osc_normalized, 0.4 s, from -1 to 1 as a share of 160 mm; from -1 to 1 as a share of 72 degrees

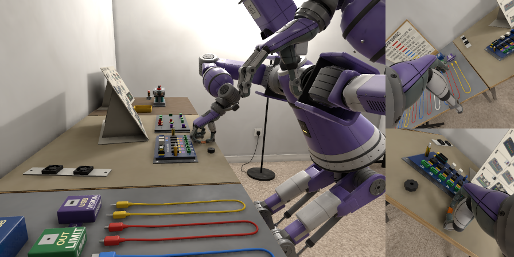R 415 -71 -5, 0 0 -100, 100 9 0, 9, tips 17 30 106, 18 64 107, 6 44 74, -10 40 66. L 348 367 259, 0 0 -100, -100 0 0, 96, tips 15 12 123, 21 -106 124, 4 -106 125, -13 -107 122. Base. Camera 567 865 317, -11 -96 -26, -99 11 1

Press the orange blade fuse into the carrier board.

[0.000, 0.000, 0.000, 0.000, 0.000, 0.000, 0.91, 0.000, 0.019, 0.000, -0.003, -0.014, -0.001, 0.000, 0.000, 0.000, 0.000, 0.000, 0.000, 0.000, 0.000, 0.000, 0.000, 0.000, 0.000, -1.00, 0.000, 0.000, 0.000, 0.000, 0.000, 0.000, 0.000, 0.000, 0.000, 0.000, 0.000, 0.000, 0.000, 0.000, 0.000]
